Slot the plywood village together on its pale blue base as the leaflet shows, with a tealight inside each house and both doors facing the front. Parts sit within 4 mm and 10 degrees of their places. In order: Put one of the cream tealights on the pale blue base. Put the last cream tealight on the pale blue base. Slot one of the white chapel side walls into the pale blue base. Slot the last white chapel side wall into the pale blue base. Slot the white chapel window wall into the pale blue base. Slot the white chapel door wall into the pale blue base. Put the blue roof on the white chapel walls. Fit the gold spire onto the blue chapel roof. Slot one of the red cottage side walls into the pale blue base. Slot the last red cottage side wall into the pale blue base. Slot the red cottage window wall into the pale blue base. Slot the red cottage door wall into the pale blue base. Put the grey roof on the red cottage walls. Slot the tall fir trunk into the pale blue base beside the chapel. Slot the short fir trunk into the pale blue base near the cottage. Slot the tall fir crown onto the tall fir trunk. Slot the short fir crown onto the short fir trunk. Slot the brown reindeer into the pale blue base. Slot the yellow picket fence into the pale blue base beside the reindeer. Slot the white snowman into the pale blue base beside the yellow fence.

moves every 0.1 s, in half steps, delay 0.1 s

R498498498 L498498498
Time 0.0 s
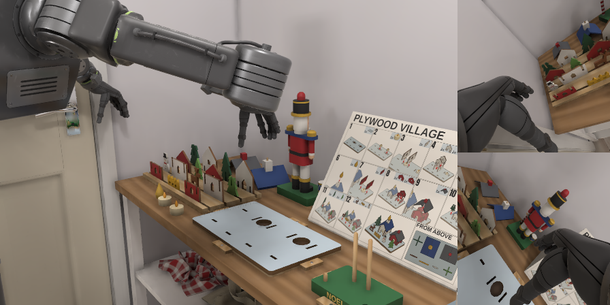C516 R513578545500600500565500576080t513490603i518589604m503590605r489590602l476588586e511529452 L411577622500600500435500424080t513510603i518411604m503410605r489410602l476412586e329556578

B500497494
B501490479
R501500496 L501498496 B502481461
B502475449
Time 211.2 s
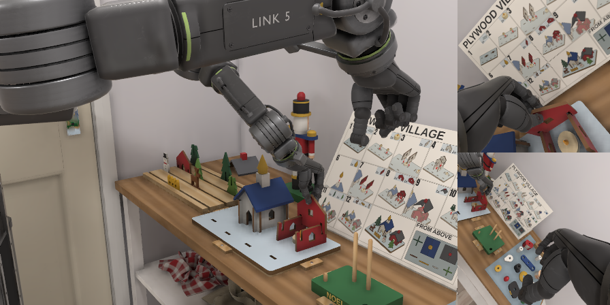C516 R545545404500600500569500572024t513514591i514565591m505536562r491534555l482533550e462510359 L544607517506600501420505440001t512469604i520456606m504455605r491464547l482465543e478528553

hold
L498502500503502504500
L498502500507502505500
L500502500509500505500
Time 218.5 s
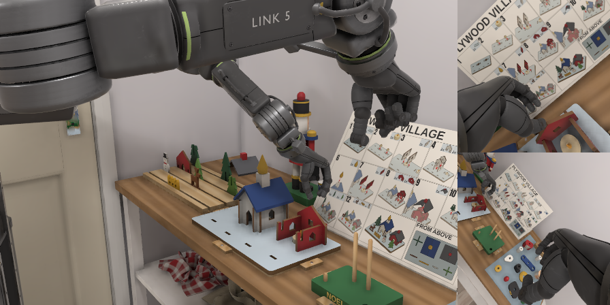C516 R545545404500600500569500572024t513514591i514565591m505536562r491534555l482533550e462509359 L547603518503599489411497455019t513477604i520445605m505445605r492466555l482467550e476524562

L507494509477518497500
L503496508483512496500
hold
L500498502496504499500
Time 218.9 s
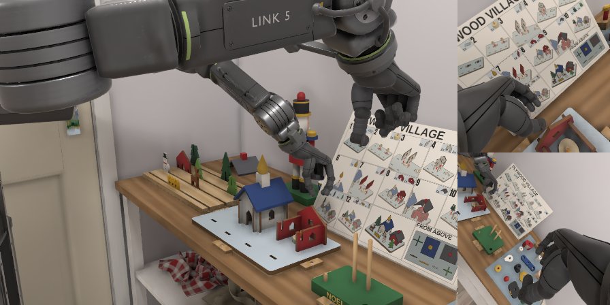C516 R545545404500600500569500572024t513514591i514565591m505536562r491534555l482533550e462509359 L548603519503597476407494465019t513477604i520445605m505445605r492466555l482467550e474525566

hold
L498498502
hold
hold
hold
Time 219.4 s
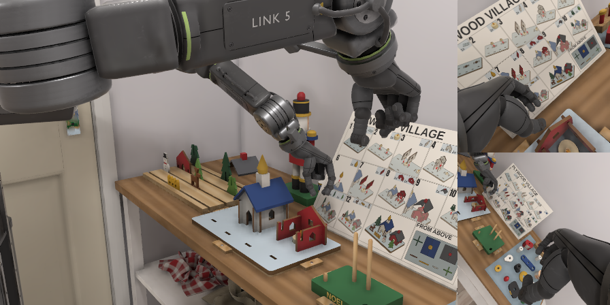C516 R545545404500600500569500572024t513514591i514565591m505536562r491534555l482533550e462509359 L549603519503597475406494466019t513477604i520445605m505445605r492466555l482467550e474525567

hold
Le492526501
L498498498e477556506
L496500501e466578505
Le461588498
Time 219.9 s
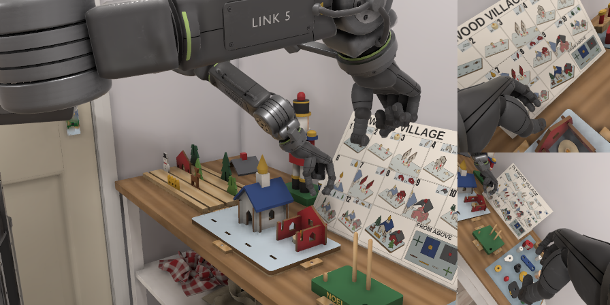C516 R545545404500600500569500572024t513514591i514565591m505536562r491534555l482533550e462509359 L549602519502597475406494466019t513477604i520445605m505445605r492466555l482467550e472528567

Le458590490
Le459588480
Le459586472
Le460582462
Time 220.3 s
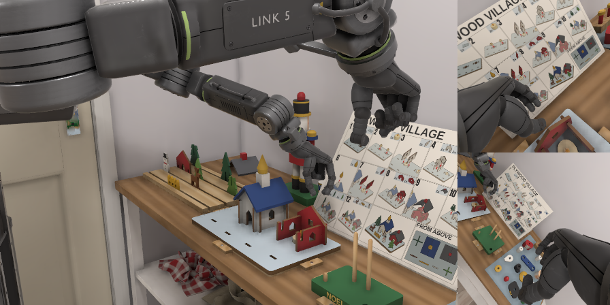C516 R545545404500600500569500572024t513514591i514565591m505536562r491534555l482533550e462509359 L549602519502597475406494467019t513477604i520445605m505445605r492466555l482467550e466542566

Le460580451
Le463576441
Le463570431
Le466564420
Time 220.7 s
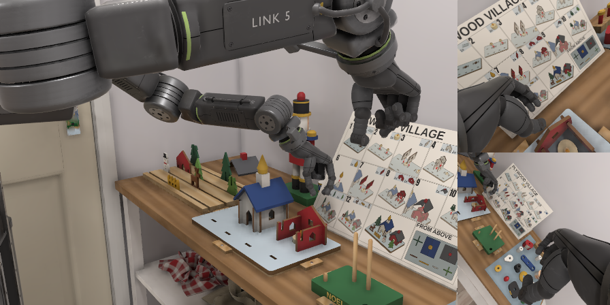C516 R545545404500600500569500572024t513514591i514565591m505536562r491534555l482533550e462509359 L549602519502597475406493467019t513477604i520445605m505445605r492466555l482467550e459556560

L495496507e470552424
L485474522e477530471
L472448541502498500500e482504527
L456438567504496499500e472496569
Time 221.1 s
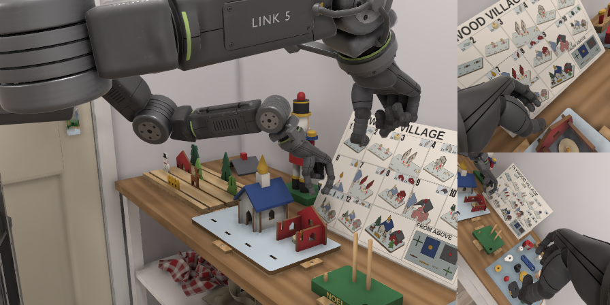C516 R545545404500600500569500572024t513514591i514565591m505536562r491534555l482533550e462509359 L548600520502597475406493466019t513477604i520445605m505445605r492466555l482467550e452565551

L439446590506494499500
L427466604506494501500
L422482611506494501500
L420490615506496501500
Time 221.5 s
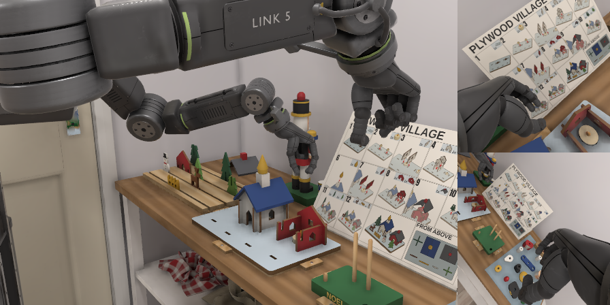C516 R545545405500600500569500572024t513514591i514565591m505536562r491534555l482533550e462510359 L539593533503597478407495463019t513477604i520445605m505445605r492466555l482467550e446565561

L421496617506496501500
L421498619506496501500
L421498617506494501500
L421498617506494501500e412468574
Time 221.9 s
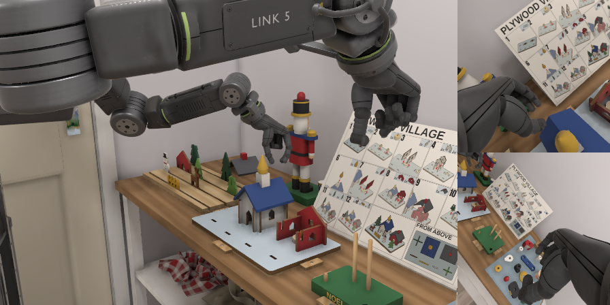C516 R545545404500600500569500572024t513514591i514565591m505536562r491534555l482533550e462510359 L526592552504598481408496461019t513477604i520445605m505445605r492466555l482467550e432565574

L421498617506494501500
L421498617508494501500
L421498617508494501500
L421498617508494501500
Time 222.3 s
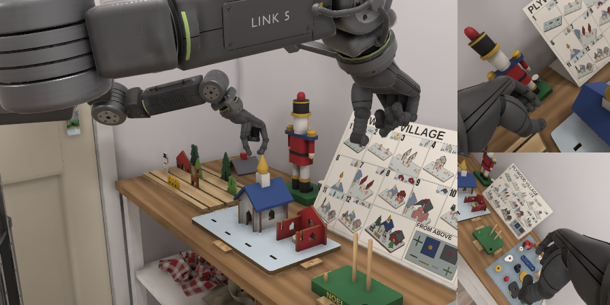C516 R545545405500600500569500572024t513514591i514565591m505536562r491534555l482533550e462510359 L513592572504599485410497457019t513477604i520445605m505445605r492466555l482467550e417559586

L421498617506494501500e414444545
L420498615506494501500e417444537
L420498615506496501500
L420498615508496501500
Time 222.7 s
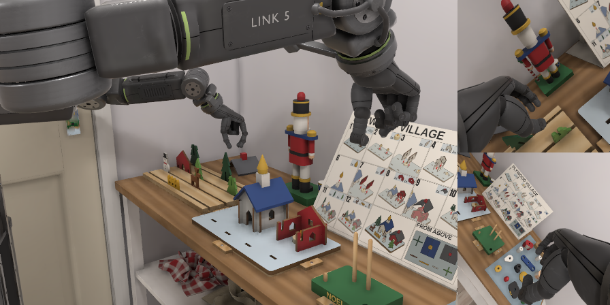C516 R545545405500600500569500572024t513514591i514565591m505536562r491534555l482533550e463510359 L498592594504599489411499454019t513477604i520445605m505445605r492466555l482467550e398547595

L423498617508494501500
L423498617508494501500
L423498617508494501500
L420498615508494501500
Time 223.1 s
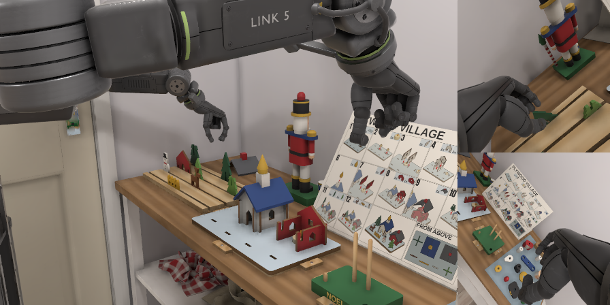C516 R545545405500600500569500572024t513514591i514565591m505536562r491534555l482533550e463510359 L485592613504600493413500451019t513477604i520445605m505445605r492466555l482467550e387537598

L420500615508494501500
L422502615508492501500
L424508611508492501500
L430522600508494501500
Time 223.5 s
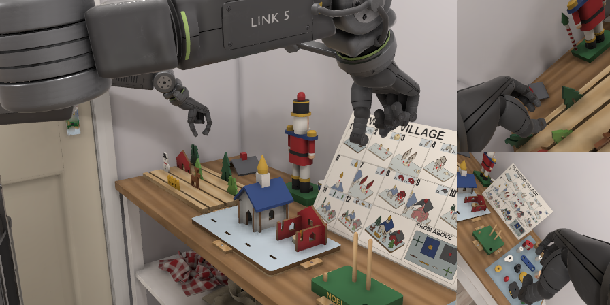C516 R545545405500600500569500572024t513514591i514565591m505536562r491534555l482533550e463510359 L473592632504600498414503448019t513477604i520445605m505445605r492466555l482467550e381533598

L439538588506496501500
L450554572
L460562557504496501500
L468564543
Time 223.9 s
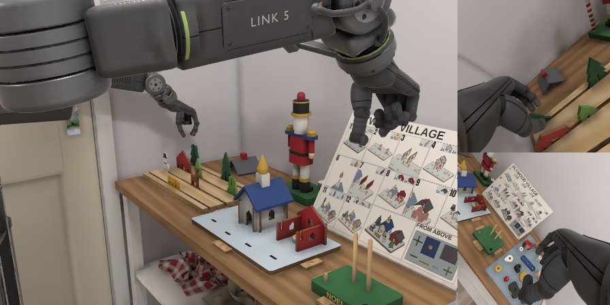C516 R545545405500600500569500572024t513514591i514565591m505536562r491534555l482533550e463510359 L463599647504600500416504447019t513477604i520445605m505445605r492466555l482467550e381534597

L475558534
L483540523
hold
L494506503502500500500
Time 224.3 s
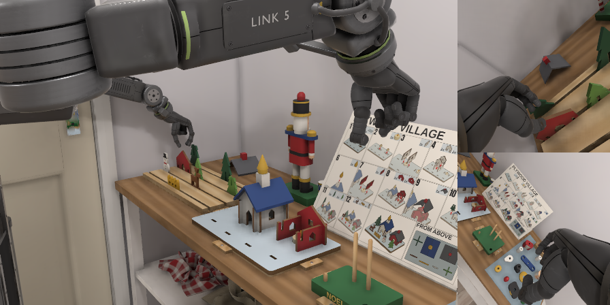C516 R545545405500600500569500572024t513514591i514565591m505536562r491534555l482533550e463510359 L459607652504600501416504446019t513477604i520445605m505445605r492466555l482467550e383537597

hold
hold
hold
hold
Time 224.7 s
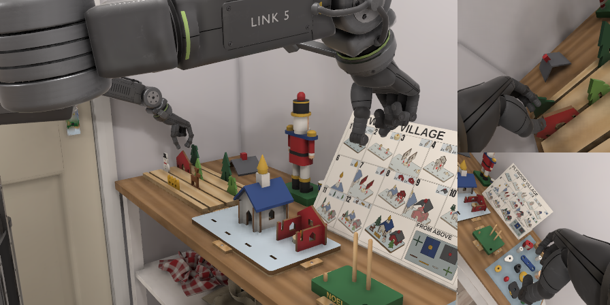C516 R545545405500600500569500572024t513514591i514565591m505536562r491534555l482533550e463510359 L459608653504600502416504446019t513477604i520445605m505445605r492466555l482467550e384537597

hold
L498500498
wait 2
L499514496
L499528496
L499536496
L498536498
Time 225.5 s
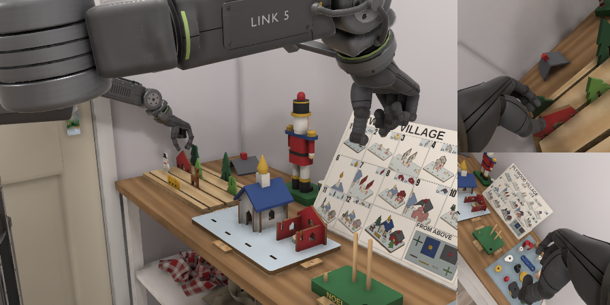C516 R545545405500600500569500572024t513514591i514565591m505536562r491534555l482533550e463510359 L459611652504600502416504446019t513477604i520445605m505445605r492466555l482467550e385540596

L498524498
hold
hold
L498500500
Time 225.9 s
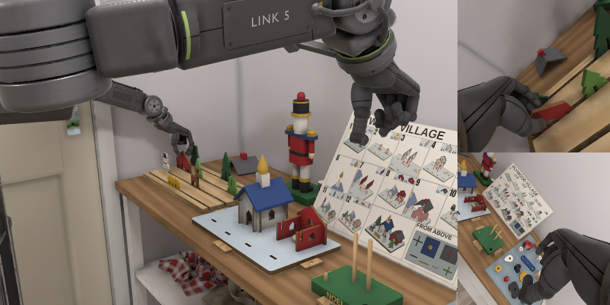C516 R545545405500600500569500572024t513514591i514565591m505536562r491534555l482533550e463510359 L459615652504600502416504446019t513477604i520445605m505445605r492466555l482467550e386542595

hold
hold
hold
Lt500496500i500505500m500505500
hold
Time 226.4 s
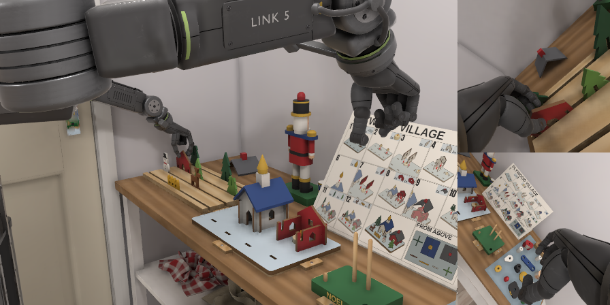C516 R545545405500600500569500572024t513514591i514565591m505536562r491534555l482533550e463510359 L459615652504600502416504446018t513476604i520445606m505445605r492466555l482467550e386542595

Lt500496500i500506500m500505500
Lt500496500i500506500m500505500
Li500506500m500505500
Lt500497500i500506500m500505500
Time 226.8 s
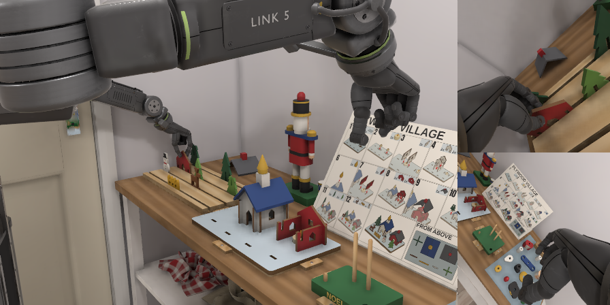C516 R545545405500600500569500572024t513514591i514565591m505536562r491534555l482533550e463510359 L459615652504600502416504446007t513472604i520452606m505451605r492466555l482467550e386542595

Lt500496501i500506500m500505500
Lt500499500i500502499m500501500
Lt501492497i499504498m500503498r500500499l500500499
Lt502485494i498506497m500505496r500500498l501500498
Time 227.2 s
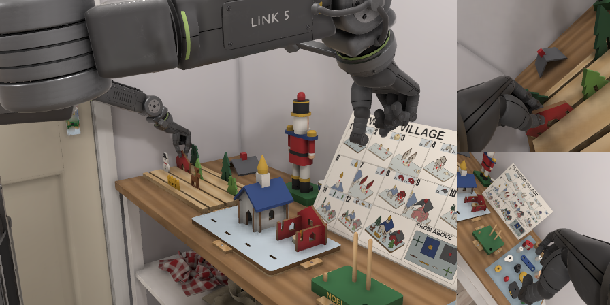C516 R545545405500600500569500572024t513514591i514565591m505536562r491534555l482533550e463510359 L459615652504600502416504446003t513472605i520456606m505455606r492466555l482467550e386542595

Lt502480492i498507497m500507496
Lt502482493i498506497m499506497r500500498l501500498
L500494498t502480492i498509496m499507497r500500498l501500498
L500486498r500500498
L498476500r500500498l500500498
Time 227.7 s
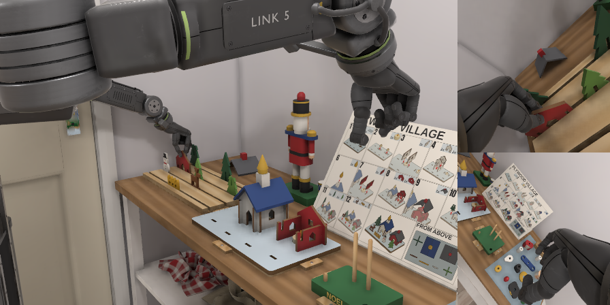C516 R545545405500600500569500572024t513514591i514565591m505536562r491534555l482533550e463510359 L459615652504600502416504446001t512471604i519458606m505457604r492466552l483467547e386541596

L498470500
L498466498i499508497r500500498l500500498
L498462498
L500464498e491474509
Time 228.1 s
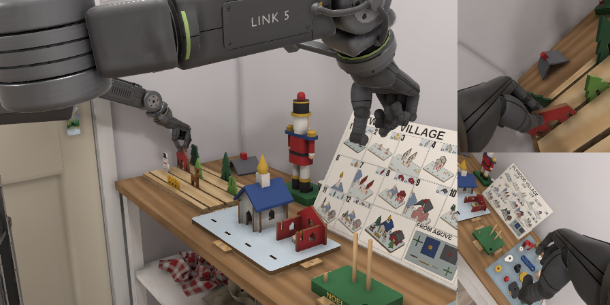C516 R545545405500600500569500572024t513514591i514565591m505536562r491534555l482533550e463510359 L459610652504600502416504446001t512471604i521459605m505456605r492466550l482467545e384538596

Li497506497r500499498l500499499
hold
hold
hold
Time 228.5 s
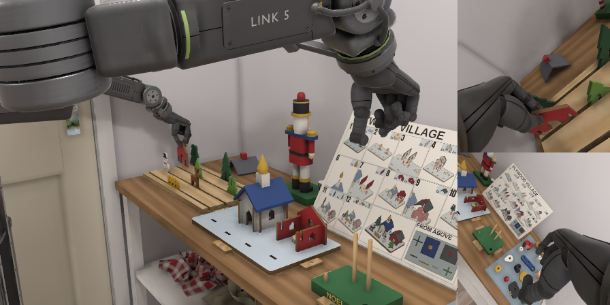C516 R545545405500600500569500572024t513514591i514565591m505536562r491534555l482533550e463509359 L459607652504600502416504446001t511471604i519458605m505456605r492465548l482466544e383536597

L502470484
L505442467500498500500t505480492m499508496r499499499l500499499
L511414450
L513400439
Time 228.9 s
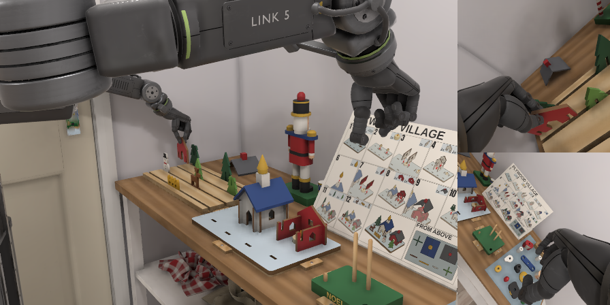C516 R545545405500600500569500572024t513514591i514565591m505536562r491534555l482533550e463509359 L460602649504600502416504445001t512471604i519458605m505456605r492465548l482465543e381534597

L514394433500498500500
L517396427
L519410414
L523430399498498500500
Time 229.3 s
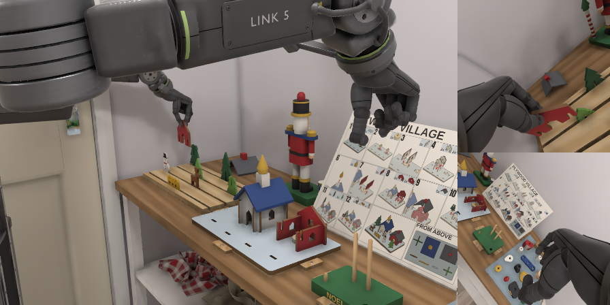C516 R545545405500600500569500572024t513514591i514565591m505536562r491534555l482533550e463509359 L463585638504600502417504444001t512471604i519458605m504456605r491464547l482465543e374532595

L525454387498496500500
L528476378e502508498
L529490374e510508502
L531496374500498500500e520506509
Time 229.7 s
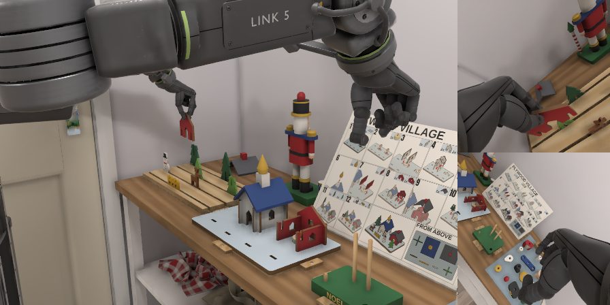C516 R545545405500600500569500572024t513514591i514565591m505536562r491534555l482533550e463510359 L468577617503600502418504443001t512471604i519458605m504456605r491464547l482465543e372533594

L529498374e531502516
L531500374500496500500e544498524
L531500372e562484535
L532498376e586464544
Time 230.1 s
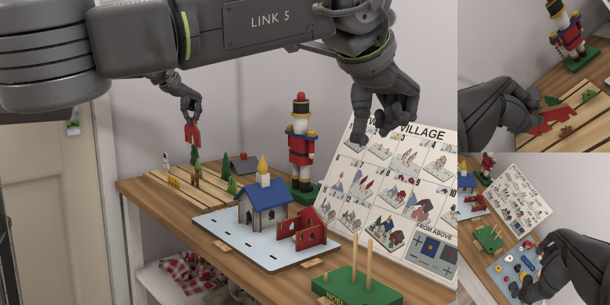C516 R545545405500600500569500572024t513514591i514565591m505536562r491534555l482533550e463510359 L473577598503600503419504441001t512471604i519458605m504456605r491464547l482465543e377534596

L532498388498498500500e592454549
L528500407e592476533
L528500419498498500500e590492521
L525498436e584484518
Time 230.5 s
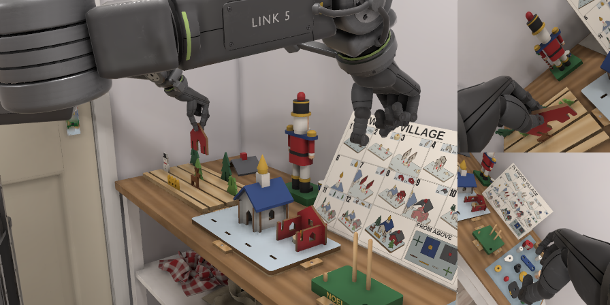C516 R545545405500600500569500572024t513514591i514565591m505536562r491534555l482533550e463510359 L479577580503600503420504440001t512471604i519458605m504456605r491464547l482465543e391529603

L519496455e574464519
L515498467e566452518
L511500476e559446515
L511500476498498500500e560448511
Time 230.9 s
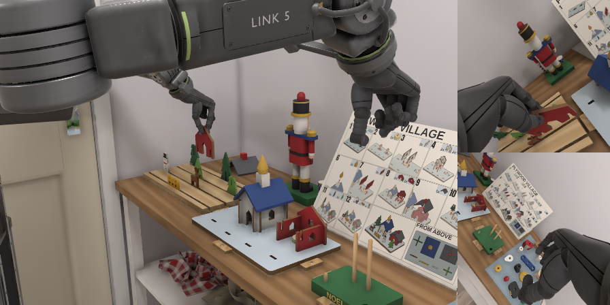C516 R545545405500600500569500572024t513514591i514565591m505536562r491534555l482533550e463510359 L483577571503600503420504440001t512471604i519458605m504456605r491464547l482465543e406523606

L509500476e560448507
L510500474e563448505
L510498474e565448500
L521498464e596434490
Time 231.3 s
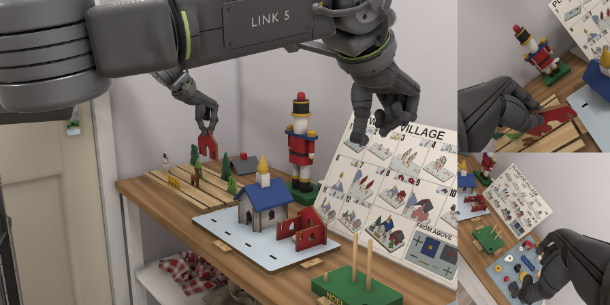C516 R545545405500600500569500572024t513514591i514565591m505536562r491534555l482533550e463510359 L485577567503600502421504439001t512471604i519458605m504456605r491464547l482465543e416515607

Re504502501 L540498441500498502500e641414470
L557496425502496502500e675408443
L570496415e680416418
L575496406504496501500e665426404
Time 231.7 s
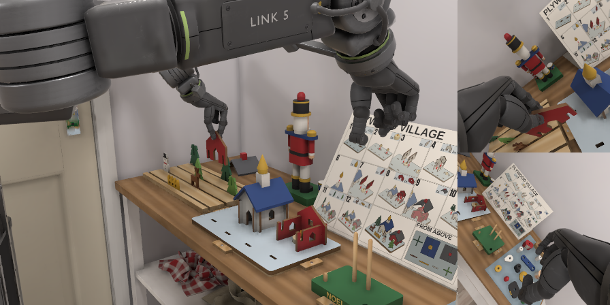C516 R545545405500600499569501572024t513514591i514565591m505536562r491534555l482533550e463510359 L492578557503600501421503439001t512471604i519458605m504456605r491464547l482465543e434505604

L576496401502496500500e650434384
L576496399e632438373
L576496399500496500500e612446370
L576498399e592462373
